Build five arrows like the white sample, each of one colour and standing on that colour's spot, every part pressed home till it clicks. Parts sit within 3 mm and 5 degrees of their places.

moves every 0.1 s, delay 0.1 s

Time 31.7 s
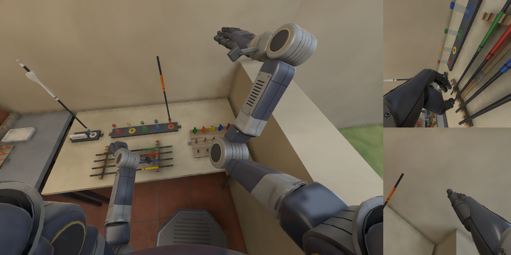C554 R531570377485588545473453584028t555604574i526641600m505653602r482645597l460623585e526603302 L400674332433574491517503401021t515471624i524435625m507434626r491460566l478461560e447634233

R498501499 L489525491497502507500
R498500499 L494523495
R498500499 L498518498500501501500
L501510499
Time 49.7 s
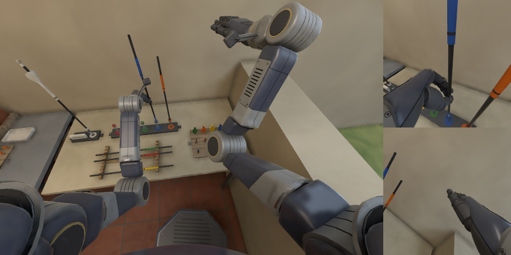C554 R528562377486588545473453584028t555604574i526641600m505653602r482645597l460623585e524597304 L443635393536580548574506433001t515463624i524446626m506447625r491460559l480462554e450629280

L500516498
L500519499
L500522499
L500524499
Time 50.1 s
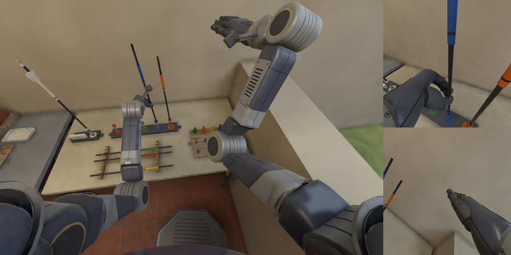C554 R528562377486588545473453584029t555604574i526641600m505653602r482645597l460623585e524597304 L443642394536580548574506433001t516463624i524446626m506447625r491460559l480462554e450630277

L500523499
Ri500500499 L501519499
L501515498
L500511498
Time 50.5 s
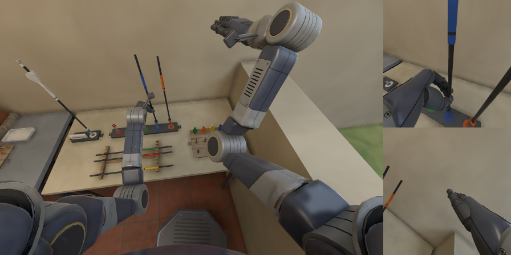C554 R528562377486588545473453584028t555604574i526640601m505653602r482645597l460623585e524597304 L443652393536580548574506433001t515463624i524446626m506447625r491460559l480462554e450631274

Ri501504495 L500505499
hold
hold
R500500498 Lt501495499i499503499m500503499l500501500
R498500498 Lt500498500i500501500m500501500l500501500
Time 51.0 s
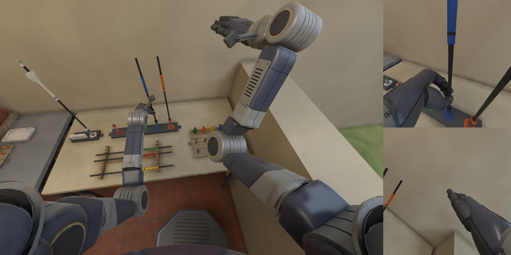C554 R528562377486588545473453584028t555604574i527640601m505653602r482645597l460623585e524597304 L443655393536580548574506433001t516463624i524446626m506447625r491460559l480462554e450632273

R497500498i500503496 Lt500501500i500499500m500499500l500499500
R497500498 Lt500502500i500498500m500498500l500499500
R497501498 Lt500503500i500497500m500496500
R497501498 L499499498t500504500i500496500m500495500
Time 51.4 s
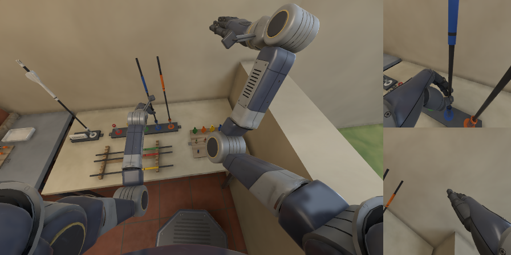C554 R527563377486588545473453584028t555604574i526641601m505653602r482645597l460623585e523597304 L443654393536580548574506433004t515465624i524445626m507445625r491460559l479461554e450632273

R496501498 L494499492t500507500i500490500m500490500r500500503l500500502
R495501498 L489499483t500505500i500492500r500500504l500500503
R494501497 L491499471r500501503
R494501497 L495500461500500501500r500500502
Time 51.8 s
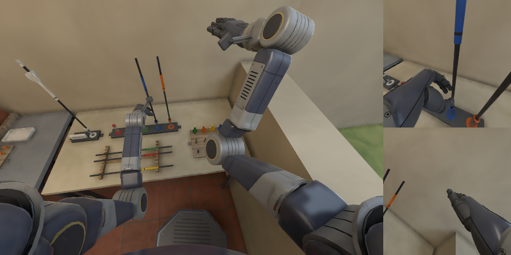C554 R525564376486588545473453584028t555604574i526641601m505653602r482645597l460623585e522598303 L440654390536580548574506433019t515471625i524437626m507436625r491460561l479461556e449633270

R494501497 L498501456499501503500r500500502l500500502
R494502498 L499501456497502505500
R493502498 L496503465495503507500r500500502
R492502498 L491505475494504510500l500500501
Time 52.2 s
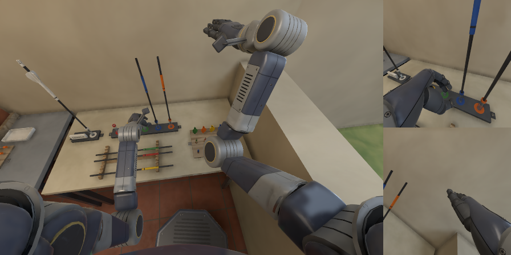C554 R521565376486588545473453584028t555604574i526641601m505653602r482645597l460623585e521600302 L438655370532583545573509432022t515472625i524435626m507435625r491460564l478462558e448636252

R491503498 L486506485492505513500r499500502l500499501
R491503498 L484507491491506514500r499499501
R491503497500500501500 L483507493491506515500
R491503497 L483507493492506515500
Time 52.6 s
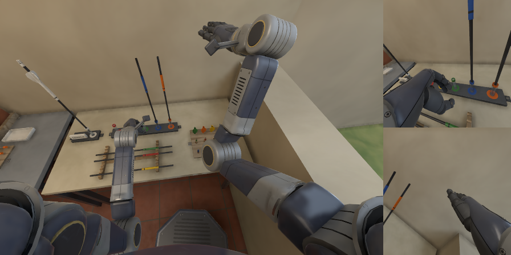C554 R518566376486588545473453584028t555604574i526641601m505653602r482645597l460623585e520601300 L432658364520592534566513426022t515472625i524435626m507435625r490460566l478461559e448636251

R491502497 L483507493492506515500
R491502497 L483507492491506515500
R491503497 L484507492491506515500
R491503497 L484507493492506515500
